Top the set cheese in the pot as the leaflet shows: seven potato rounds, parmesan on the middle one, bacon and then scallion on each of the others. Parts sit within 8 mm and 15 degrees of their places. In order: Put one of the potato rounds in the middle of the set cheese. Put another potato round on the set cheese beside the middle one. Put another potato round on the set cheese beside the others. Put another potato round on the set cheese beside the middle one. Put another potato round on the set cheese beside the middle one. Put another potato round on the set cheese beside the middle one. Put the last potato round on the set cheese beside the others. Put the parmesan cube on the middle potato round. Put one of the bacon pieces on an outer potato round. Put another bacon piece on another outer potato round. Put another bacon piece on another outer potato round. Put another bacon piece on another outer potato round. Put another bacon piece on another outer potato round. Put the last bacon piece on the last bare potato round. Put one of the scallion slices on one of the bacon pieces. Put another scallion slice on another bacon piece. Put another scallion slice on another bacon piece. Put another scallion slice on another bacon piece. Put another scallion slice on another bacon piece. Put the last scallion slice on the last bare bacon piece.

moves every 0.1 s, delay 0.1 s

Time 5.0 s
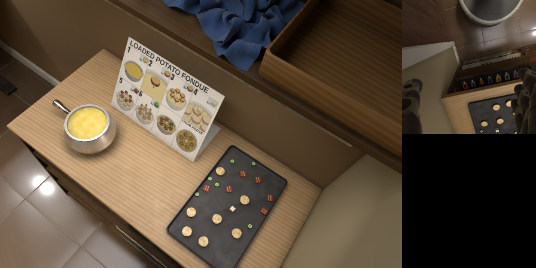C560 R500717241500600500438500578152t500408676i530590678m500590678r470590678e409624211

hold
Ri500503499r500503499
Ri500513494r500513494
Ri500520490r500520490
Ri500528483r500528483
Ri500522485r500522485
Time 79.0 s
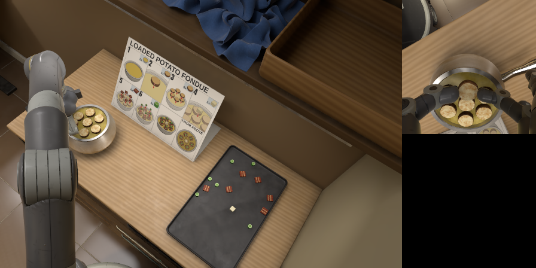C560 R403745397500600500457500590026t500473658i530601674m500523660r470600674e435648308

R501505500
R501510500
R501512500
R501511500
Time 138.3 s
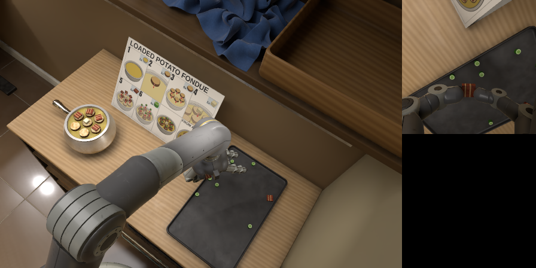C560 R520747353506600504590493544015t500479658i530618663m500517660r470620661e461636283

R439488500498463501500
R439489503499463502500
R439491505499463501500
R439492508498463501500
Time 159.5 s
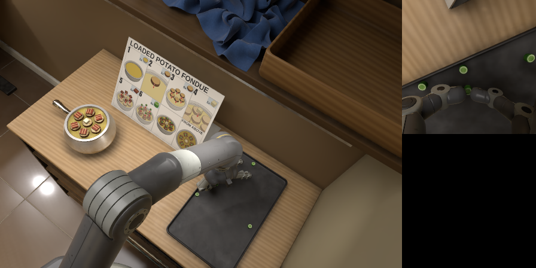C560 R533768355505600502588495547006t500483658i530618663m500512660r470619662e470647294

R463464501i500503498r500500499
R455464502
R450467504
R448471506
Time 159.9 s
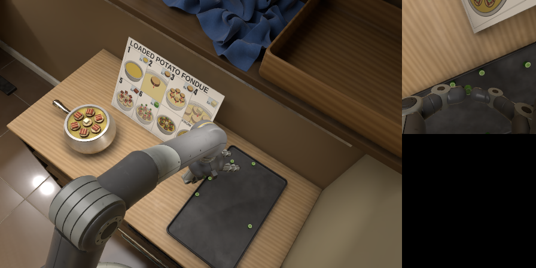C560 R518753356505600503588494547005t500484658i530618663m500512660r470616665e458637287

R446475507499499501500
R445477509
R445479512
R445481514
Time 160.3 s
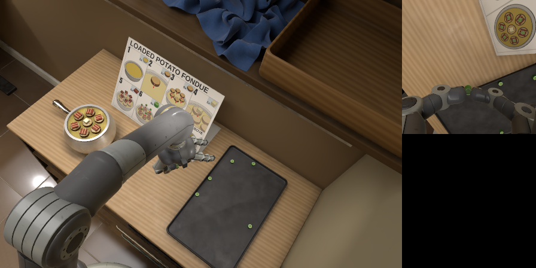C560 R497742358505600503588494548005t500484658i530619662m500512660r470614666e447630279

R445483515
R444485517500499500500
R445487519
R446489521
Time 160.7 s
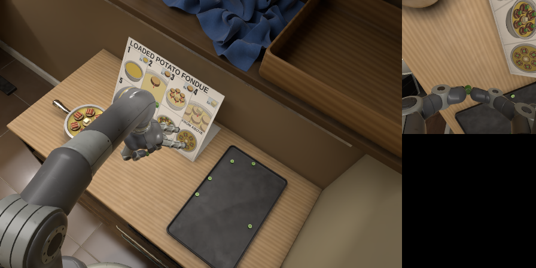C560 R469733366505600503587494548005t500484658i530620662m500512660r470614666e439628276

R446492523
R446494525
R447497528500499501500e484509522
R448499530
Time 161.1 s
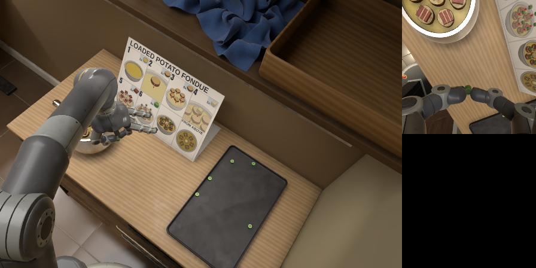C560 R448729375505600503587494548005t500484658i530620662m500512660r470614666e434630281

R450502531
R452504533
R454508536500499500500
R457513536
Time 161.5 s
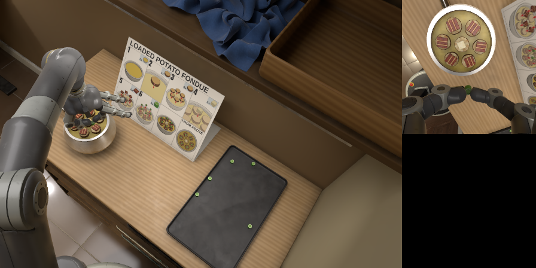C560 R426729389505600502587495549005t500484658i530620662m500512660r470614666e426637294

R465518533
R474519527
R484518517
R493515508
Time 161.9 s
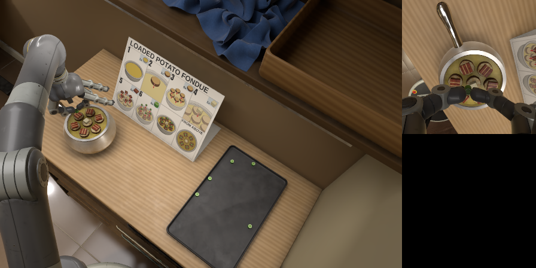C560 R407736406505600501587495550005t500484658i530620662m500512660r470614666e419650309

R499508503
hold
hold
hold
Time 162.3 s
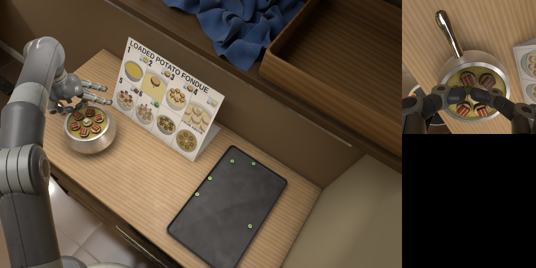C560 R405741408505600502587495550005t500484658i530620662m500512660r470614666e418652311

hold
R500505500
R500510500
R500512500
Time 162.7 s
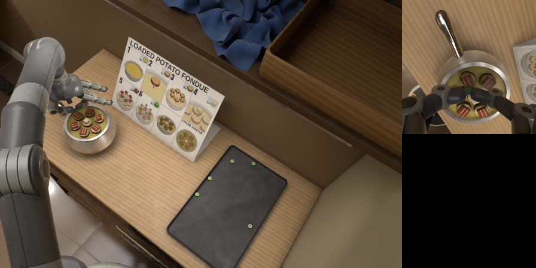C560 R405742408505600502587495550005t500484658i530620662m500512660r470614666e419652311

R500510499
R501508499
R501505500i500499500m500497498r500505496
hold
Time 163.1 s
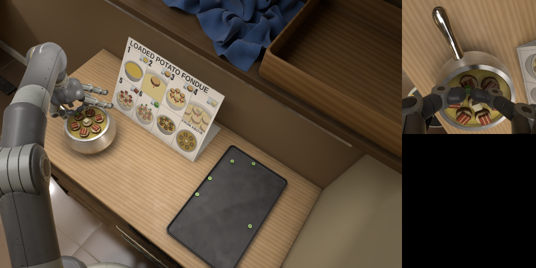C560 R405746408505600502587495550005t500484658i530620662m500512660r470614666e418653312

Ri500498501
Ri500497502
hold
Rt500501500i500499501m500498499r500503498
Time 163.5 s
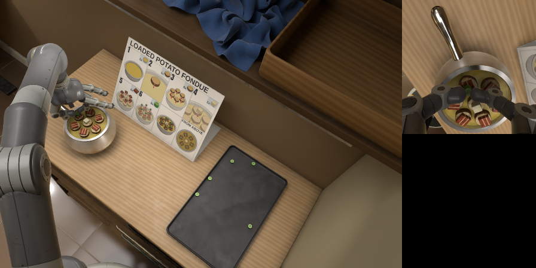C560 R405747408505600502587495550005t500484658i530616663m500512660r470616665e419653312

Ri500501499m500499500r500501499
Rt500499500i500502499m500501500r500499500
Rt500497500m500503500r500499501
Rt500496500m500504500
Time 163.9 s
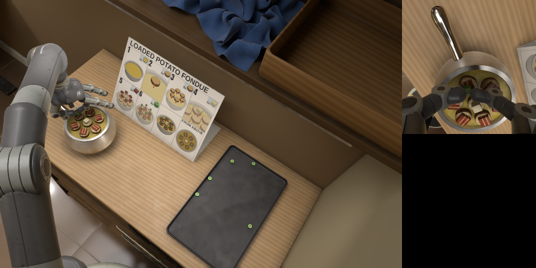C560 R405747408505600502587495550006t500483658i530618663m500512660r470615665e419653312

Rt500498500i500503498m500504500r500503498
Ri500504496r500505496
Ri500505496r500506495
R500498499i500503497r500506495
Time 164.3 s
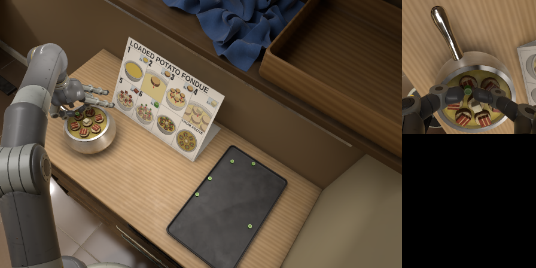C560 R405747408505600502587495550012t500481658i530620661m500516660r470619662e419653312

R502491498i500505496
R507483496
R519478490500499500500i500503497r500502498
R531477483
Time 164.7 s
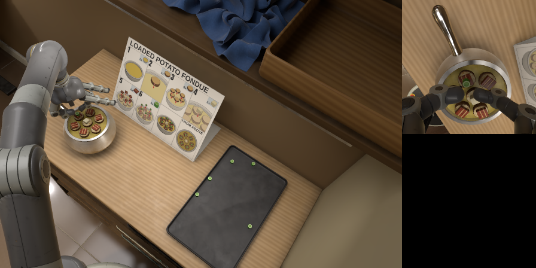C560 R407743407505600502587495550013t500481658i530623658m500517660r470623659e419651310

R543481476500499500500r500502498
R549487472r500503497
R552493471499499500500
R553497471499499500500
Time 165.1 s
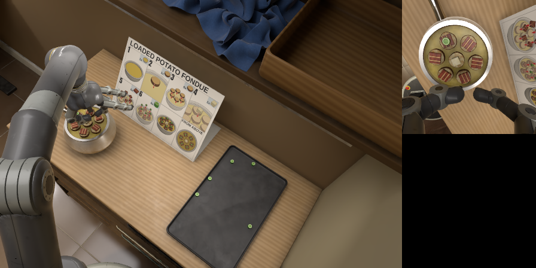C560 R424735397505600503586494551013t500481658i530625657m500517660r470622659e427641299

R554501471500499500500
R553502470500499500500
R553504470499499500500
R553505471499499500500
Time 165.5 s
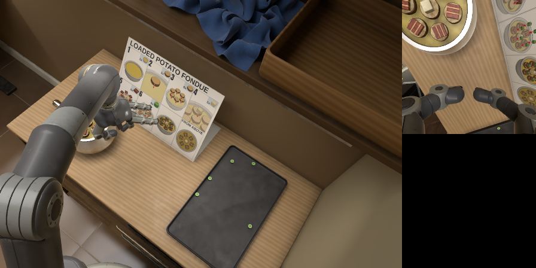C560 R450735382504600504585494553013t500481658i530625657m500517660r470622659e435633288

R553506471499499500500
R552507471
R552508471500499499500
R553508471500498499500
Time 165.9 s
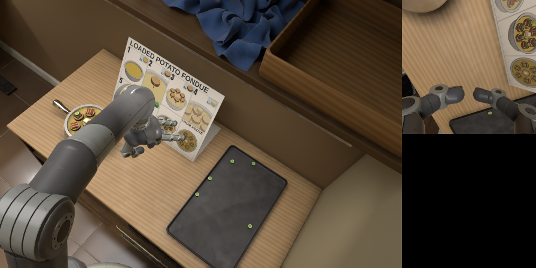C560 R474738369504600503584495555013t500481658i530625657m500517660r470622659e441630281

R552509471
R552510471500499500500
R552511471
R552511471500499500500
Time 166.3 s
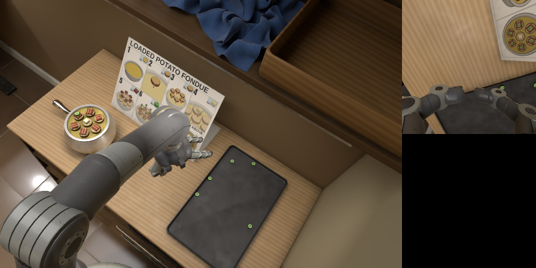C560 R497742355504600503582495557013t500481658i530625657m500517660r470622659e448629277

R552512472
R552513472500499499500
R551513471500499499500
R551513471500499500500
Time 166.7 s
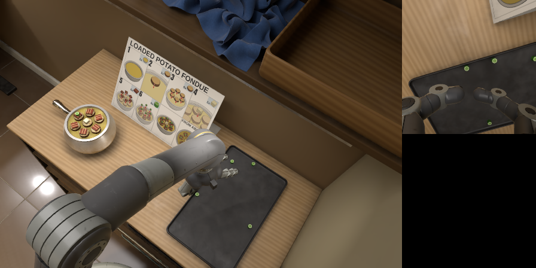C560 R520748342504600503581495558013t500481658i530625657m500517660r470622659e456631277

R552514472500499500500
R552516472500499499500
R550517472500499499500
R548518473500499499500e528516504
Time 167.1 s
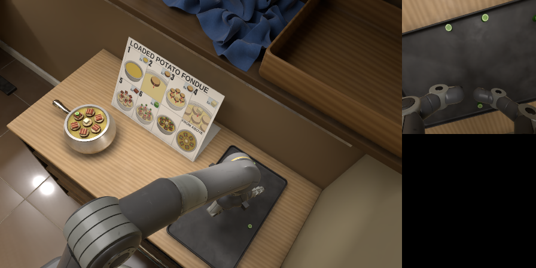C560 R543755329504600503580495560013t500481658i530625657m500517660r470622659e468636278

R543519476500499499500e526516504
R535518480500499500500e524515502
R524515486500499499500
R514512492
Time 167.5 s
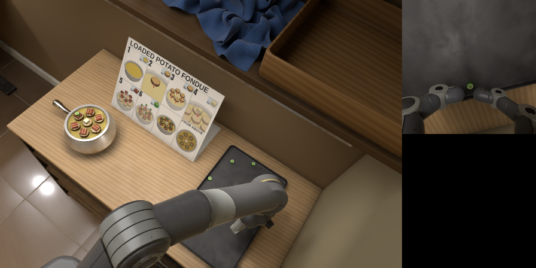C560 R560763319503600503579496561013t500481658i530625657m500517660r470622659e481643279

R505507498
hold
hold
hold
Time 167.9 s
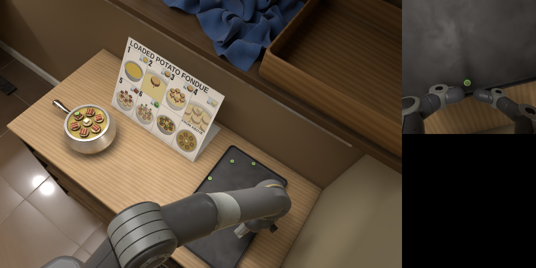C560 R562766318504600503579495561013t500481658i530625657m500517660r470622659e483645279

hold
R500506499t500499500m500502500
R500513499
R500515500
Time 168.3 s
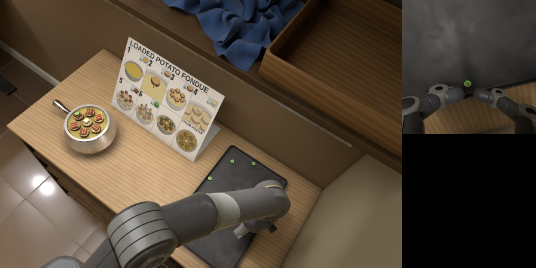C560 R562767318504600503579495561014t500481658i530625657m500517660r470622659e484645280

R500513500
R500509500
R500506500
hold
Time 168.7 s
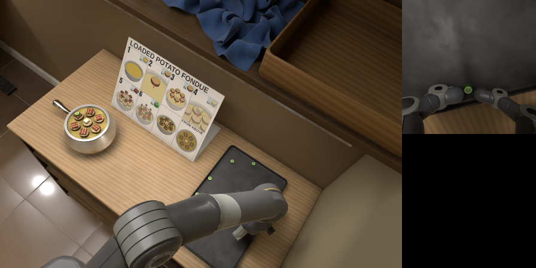C560 R563772318504600503579495561015t500480658i530625657m500518660r470622659e486648281

hold
hold
Rt500506500m500495500r500502498
hold
Rm500495500
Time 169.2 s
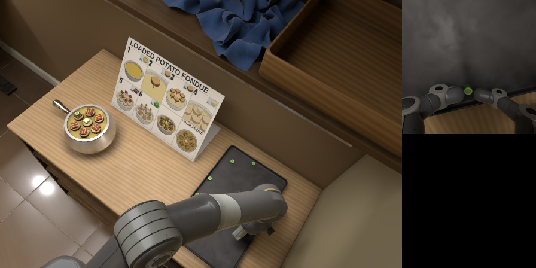C560 R562773318504600503579495561011t500482658i530625657m500516660r470622660e486648281

Rt500504500m500495500r500503497
Rt500499499m500499499
Rt500500499i500497503m500498498r500502498
R500500500i500494505r500500499
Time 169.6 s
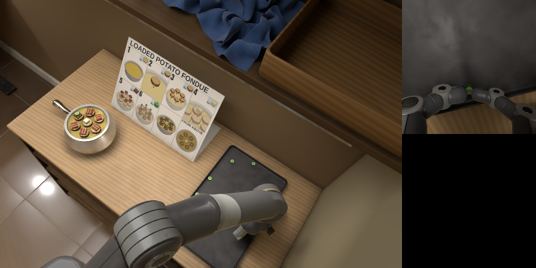C560 R562773318504600503579495561006t500485658i530625657m500514661r470621660e486648281

R500497500t500502499i500494505m500497499r500499500
R498491501
R495484503i500497503
R488477507500501500500i500497502r500504497
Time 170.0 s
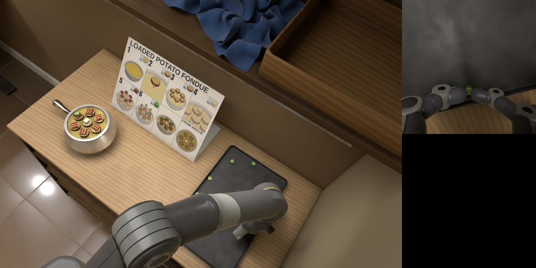C560 R562771318504600503579495561006t500484658i530619662m500513660r470615665e485647280

R477470514500502500500
R466467521500504501500i500500499
R458469526500507501500i500499500
R453473529499508500500
